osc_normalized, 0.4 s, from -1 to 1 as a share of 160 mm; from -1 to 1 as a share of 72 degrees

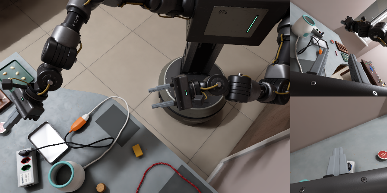R 656 -774 261, 66 -63 -41, -72 -69 -11, 0. L 529 -321 262, 25 -96 -11, -78 -27 57, 44. Camera 829 -331 925, -42 -3 -91, -7 100 1

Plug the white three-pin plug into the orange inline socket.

[0.002, 0.000, -0.073, 0.000, 0.000, 0.000, 1.00, 0.000, -0.003, -0.068, 0.000, 0.000, 0.000, 0.20]
